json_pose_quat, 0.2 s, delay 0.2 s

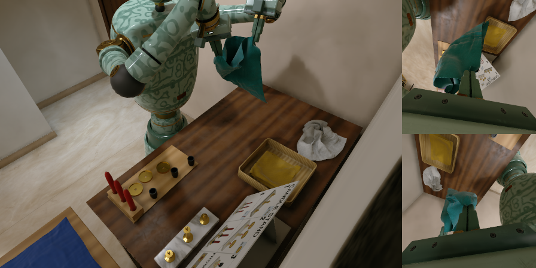R 424 -63 495, -2 40 -92, -81 -54 -22, 1. L 459 96 495, 14 -44 -89, 99 12 9, 2. Base. Camera 897 -651 897, -48 50 -72, 74 67 -2
{"right": {"position": [0.424, -0.063, 0.495], "rotation": [0.179, -0.873, 0.442, 0.100], "gripper": 0.001}, "left": {"position": [0.459, 0.096, 0.495], "rotation": [0.206, 0.652, 0.720, -0.122], "gripper": 0.002}, "base": [0.000, 0.000, 0.000]}

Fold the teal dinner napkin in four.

{"right": {"gripper": 0.000}, "left": {"position": [0.459, 0.096, 0.496], "rotation": [0.205, 0.654, 0.718, -0.122], "gripper": 0.000}}
